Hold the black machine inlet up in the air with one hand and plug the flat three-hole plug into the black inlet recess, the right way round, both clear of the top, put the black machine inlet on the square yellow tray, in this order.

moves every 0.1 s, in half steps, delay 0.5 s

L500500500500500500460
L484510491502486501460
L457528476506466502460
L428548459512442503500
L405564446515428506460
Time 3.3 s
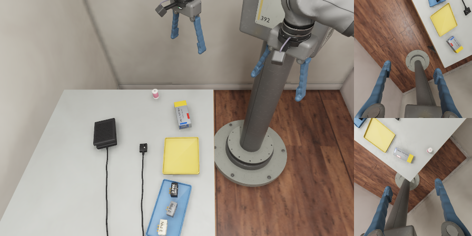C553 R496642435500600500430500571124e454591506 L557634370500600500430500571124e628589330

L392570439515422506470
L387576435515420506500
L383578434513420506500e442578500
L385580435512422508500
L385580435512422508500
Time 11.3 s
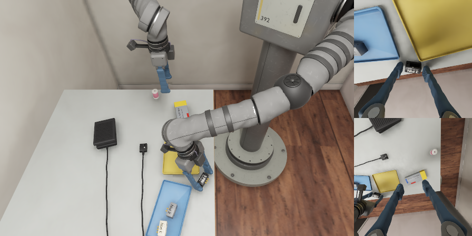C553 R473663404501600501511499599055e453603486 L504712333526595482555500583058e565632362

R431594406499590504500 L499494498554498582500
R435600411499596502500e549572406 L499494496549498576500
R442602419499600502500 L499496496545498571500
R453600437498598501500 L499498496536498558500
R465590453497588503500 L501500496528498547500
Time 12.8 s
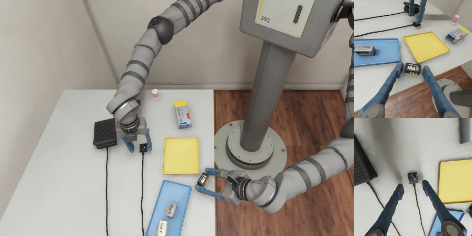C553 R444708366500600500600500504055e472631444 L503712334434562544555500583058e619664345

R504542499 L499498498500492500500
R502534499
R500522500 L500500500
R500514500
R500508500
hold
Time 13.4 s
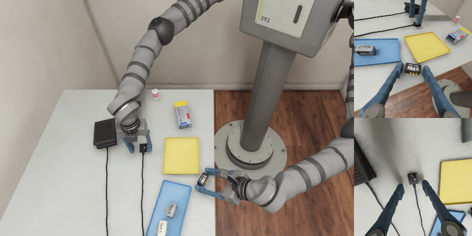C553 R445710366500600500600500504047e472632444 L503712333434562543554500584058e619665345

hold
R500500500500500500460 L500500500500500500460
R500500500500500500460 L500500500500500500460
R500500500500500500460 L500500500500500500460
L500500500500500500460
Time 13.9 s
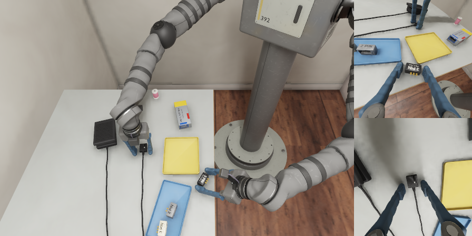C553 R445715366500600500600500504046e474635443 L503712333433562541552500586058e620665345

R500500500500500500460 L500500500500500500490
R500500500500500500471 L500500500500500500490
L500500500500500500490
hold
hold
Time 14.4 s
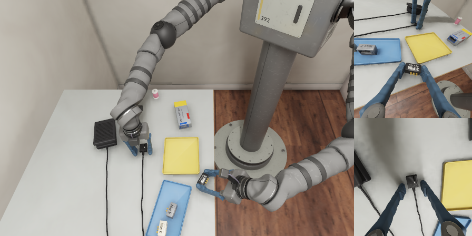C553 R445715366500600500600500504035e474635443 L503712333433562541552500586044e620665345

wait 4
R500474500500510500500 L500484500
R502450501502524501500 L500466500
R506434500506546502500 L499446502502498501500
R512434501510564503500 L500434506504496499500
R520438502512578501500 L498426516508492500500
R525440501512584501500 L497424524511490499500
R529442502514586502500 L493426533513490499500
R534444499514588502500 L488430542515490500500
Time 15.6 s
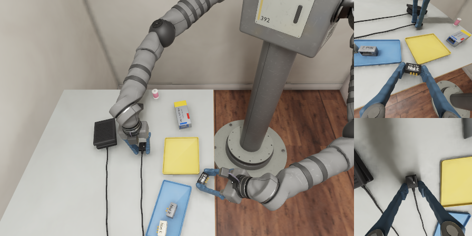C553 R445711366500600500600500497029e473634443 L503709333433562541552500586044e621665345

R538448498513588504500e515480477 L483436547515490500500
R540450497513588504500e514484479 L477442554516488500500
R544454498512588503500 L467450557515488500500
R547458496512588501500 L459460557515488500500
R547462496512588501500 L454468554513490499500
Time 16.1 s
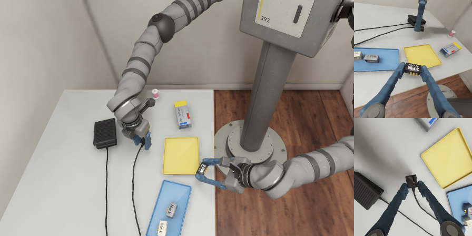C553 R449699366501600508585503448029e473627441 L502696337431560540547495588044e624662342

R547466494514588502500e513480483 L449478548513492499500
R548470493514588502500 L449486542510492501500
R548476493514586502500 L453492535508494500500
R544482491512578501500 L457498527506494500500
R538488492510568503500 L463500523
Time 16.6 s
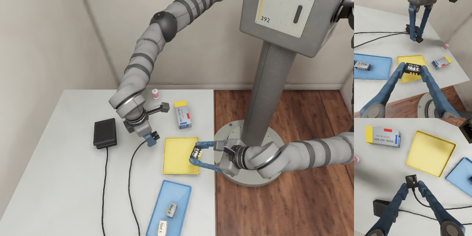C553 R456690365505599514546510412029e476623437 L497686346428556540540487591044e624662343

R534492491508552502500 L469502516
R529496492504536501500e501498498 L476502512
R521498493502520501500 L483502508500498500500
R511500497500510500500
hold
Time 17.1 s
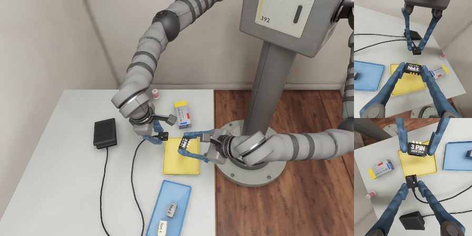C553 R466684364513598517485519403029e478621434 L487683355426554541535480591044e616664345

hold
hold
hold
hold
R507500498
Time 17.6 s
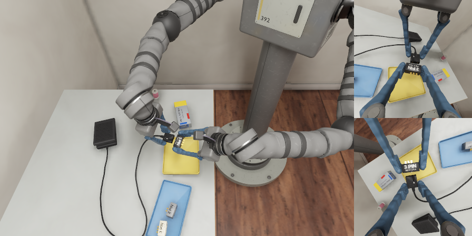C553 R471684363516597516466521408029e479621433 L483683357426554540534479592044e612664347

R514500496499500498500
R518502495
R516504494
R511504497501500502500
R507504498503500505500
R504504499504498509500
R504500499506496516500
R505496497507496521500
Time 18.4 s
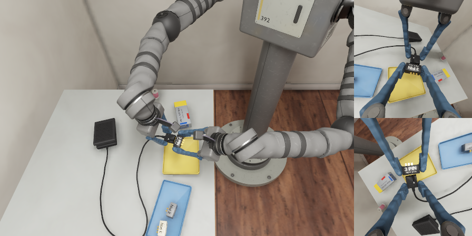C553 R472684362517597516466521408029e479621434 L483683357426554540534479592044e612664347

R505492497508496523500
R505492495507496519500e515478483
R505492495505496512500e512478487
hold
hold
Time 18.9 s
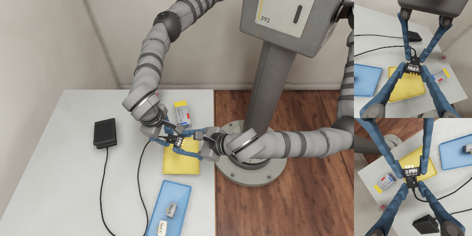C553 R473684362514598517466521408029e479621433 L483684357426554540534479592044e612664347

hold
R504498499500500500500
hold
hold
R507498498 L495500503
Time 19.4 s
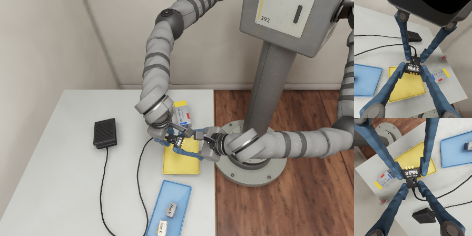C553 R474683361501598522466521408029e482618430 L484683357426554540534479592044e612664347

R509498496 L493500504
R512500495 L491500504
R512500495 L490500506
R511500497 L490500506
R511500497 L490500506
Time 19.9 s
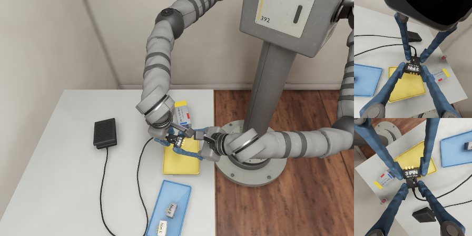C553 R474683361500598522465521409029e482617430 L484683357426554540534479592044e612664347

hold
hold
hold
R509500498 L495498505e494506507
R504498499 L499498504
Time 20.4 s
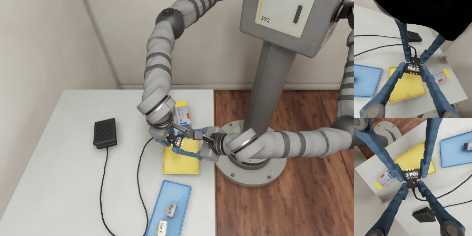C553 R474683361500597522465521409029e482617430 L483683357426554540534479592044e612664347

L501498502
R502500501501500498510
R500500500
hold
hold
hold
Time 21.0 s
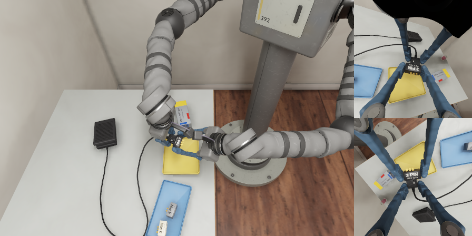C553 R474683361500598522465521409029e482617430 L483683357426554540534479592044e612665347

hold
hold
R495508505
R487516509
R482522512
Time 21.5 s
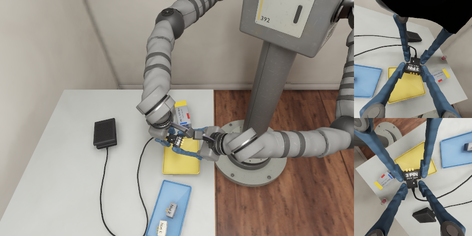C553 R475683361501597522465521409039e482617430 L483683357426554540534479592044e612665347

R480522513
R485516508
hold
R498504501
R500502500500500500461
hold
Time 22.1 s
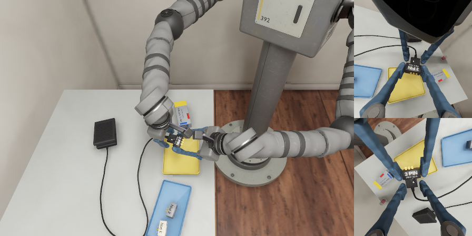C553 R473685362501597522465521409039e482618430 L483683357426554540534479592044e612665347

hold
hold
hold
hold
hold
hold
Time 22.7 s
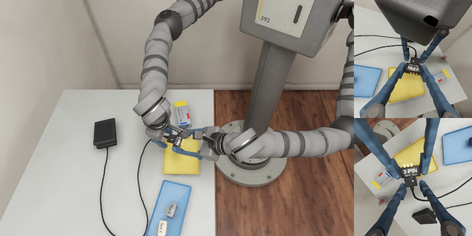C553 R471687363501597522465521409039e481619431 L483683357426554540534479592044e612665347

hold
R504500499 L498500501
R507500498 L493500502
R511500497 L490500506
R514500496 L486500506
R519500493 L484498506
R521500493 L483498508
R523500492 L483498510
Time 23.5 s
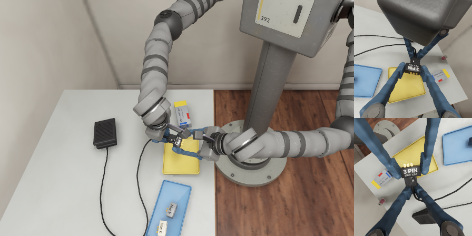C553 R471687363501597522465521409000e481619431 L483683357425554540534479592044e612665347

R525500492
hold
hold
L485498510
hold
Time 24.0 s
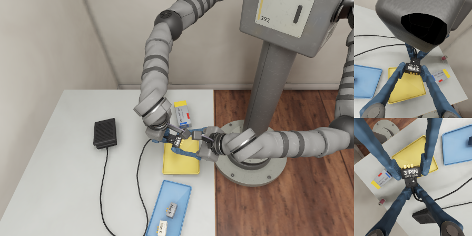C553 R471687363500597522465521409000e481619431 L482683357426554540534479592044e611664347

hold
R513498497 L492498508
R506498500 L498500506
R504498501 L501500504
R500498500500498500540 L503500503
R498498499500498500540 L504500501
R498498499500500500540
R498498499500500500540
R496498501500500500540
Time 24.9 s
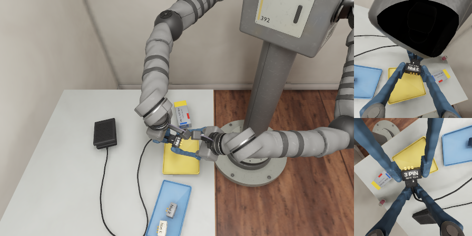C553 R472687363500597522465521409000e481619431 L482683357426554540534479592044e611664347

R500500500500500500533
hold
R500500500
R500496500
R497470497
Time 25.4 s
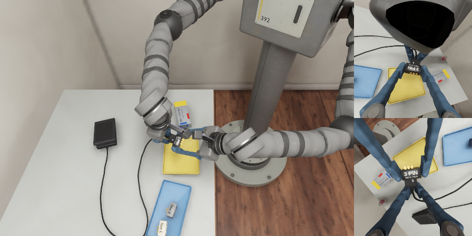C553 R472687363500597522465521409018e481619431 L483683357426554540534479592044e611665347

R495438495 L500504500500502500500
R487410501 L501520502494504500500
R480396513 L504540507485508502500
R471402531 L505568512477512502500
R466416547 L508588515472514503500
R467436553 L507600512470512502500
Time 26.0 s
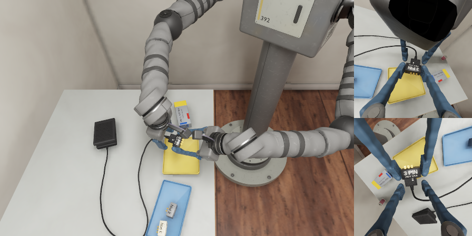C553 R472686363500597522465521409051e481619431 L483683357426554540534479592044e611665347

R469454552 L506600510475510501500
R480472536 L504590507481508501500
L503576503
L501556502
L500538500
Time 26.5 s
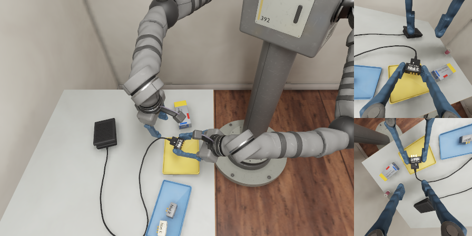C553 R468668366500598522465521408051e477607435 L483692358427557538539488591044e612667348

L500522500
L500512500
hold
hold
L500502500500500500521
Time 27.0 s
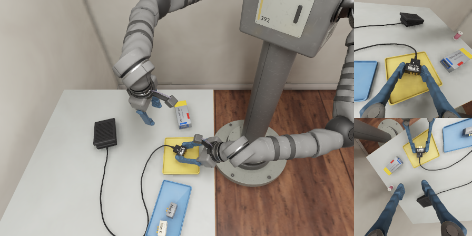C553 R464662373500598522465521409051e472603441 L484709360429561535544500590044e613671352

hold
hold
hold
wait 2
L500496500
L504476499
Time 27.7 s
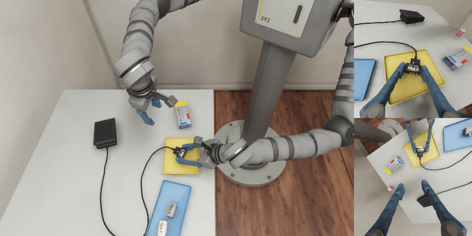C553 R464662373500597522465521409051e472603441 L484711360429561535544500590044e613672353

L509448498
L518422495
L529406494
L538404490
L544412491
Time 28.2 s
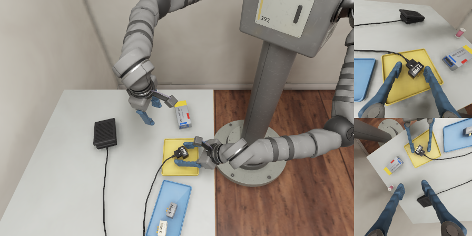C553 R464662373500597522465521409051e472603441 L484711360429561535544500590065e613672353

L542424491
L538440492
L526460495
hold
hold
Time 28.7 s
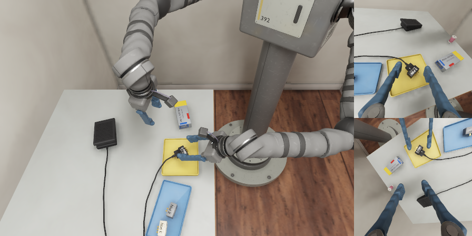C553 R464662373500597522465521409051e472603441 L489696359429561534544500590065e617668348

hold
hold
hold
hold
hold
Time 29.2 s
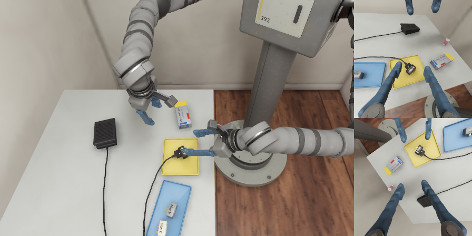C553 R464662373500597522465521409051e472603441 L495687357429561535544500590065e622664344

hold
hold
hold
hold
hold
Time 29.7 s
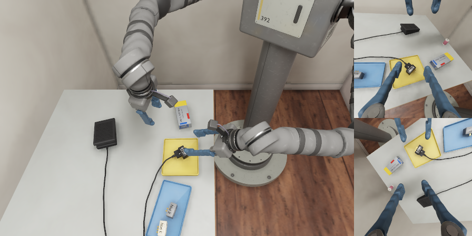C553 R464662373500597522465521409051e472603441 L495686357429561535544500590065e623663344

hold
hold
hold
hold
hold
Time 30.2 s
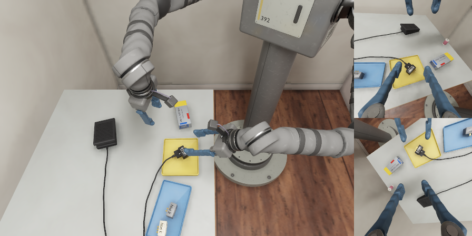C553 R464662373500597522465521409051e472603441 L495686357429561535544500590065e623663344

done
